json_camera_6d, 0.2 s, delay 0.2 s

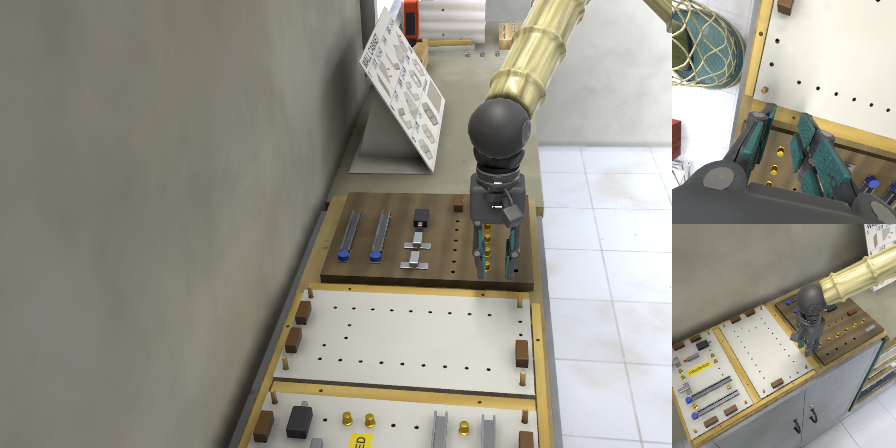R 255 60 1171, 9 85 51, -98 -2 21, 31. Base. Camera 777, -9 -85 -52
{"arm": {"position": [0.255, 0.060, 1.171], "rotation": [-0.188, 0.519, -0.834, -0.978, -0.022, 0.206], "gripper": 0.031}, "base": [0.000, 0.000, 0.000]}

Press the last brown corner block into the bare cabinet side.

{"arm": {"position": [0.248, 0.010, 1.253], "rotation": [-0.186, 0.527, -0.829, -0.979, -0.026, 0.203], "gripper": 0.031}, "base": [0.000, 0.000, 0.000]}
